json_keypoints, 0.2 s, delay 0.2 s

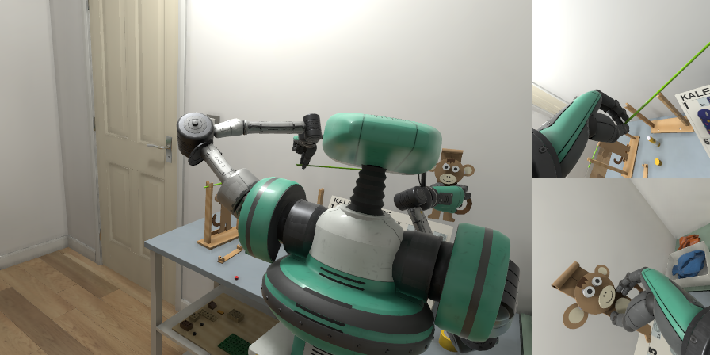R 554 -111 400, 98 16 -9, 16 -99 1, 39, tips 13 19 124, 23 72 125, 6 75 125, -11 43 56, -22 42 51. L 467 328 404, 27 26 -93, -85 -39 -35, 0, tips 15 -39 125, 24 -55 125, 6 -52 125, -10 -43 55, -22 -42 51. Base. Camera -611 -165 677, 83 49 -27, 53 -85 8
{"right": {"points": [436.0, -130.6, 410.6, 549.1, -82.0, 399.4, 558.7, -140.0, 400.0], "thumb": [13.4, 19.4, 124.1], "index": [23.5, 71.8, 124.9], "middle": [6.4, 74.6, 125.0], "ring": [-10.5, 42.6, 56.4], "little": [-22.2, 41.7, 51.2]}, "left": {"points": [435.7, 295.9, 515.1, 459.0, 323.6, 400.3, 476.0, 331.4, 407.4], "thumb": [15.1, -38.9, 124.8], "index": [23.6, -55.2, 124.8], "middle": [6.3, -52.0, 124.9], "ring": [-10.0, -42.8, 55.5], "little": [-22.0, -41.7, 50.9]}, "base": [0.0, 0.0, 0.000]}

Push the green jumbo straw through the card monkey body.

{"right": {"points": [435.8, -130.8, 410.9, 550.0, -89.5, 399.9, 557.3, -132.7, 400.3], "thumb": [16.8, 41.0, 119.1], "index": [22.4, 62.5, 122.9], "middle": [6.0, 63.9, 122.0], "ring": [-10.7, 42.8, 56.2], "little": [-21.8, 41.7, 51.0]}, "left": {"points": [455.8, 207.6, 574.4, 492.1, 232.3, 462.3, 509.9, 236.0, 470.7], "thumb": [14.7, -49.8, 121.4], "index": [22.7, -51.0, 123.2], "middle": [5.7, -45.6, 121.6], "ring": [-10.2, -42.2, 56.0], "little": [-21.6, -41.7, 50.9]}}
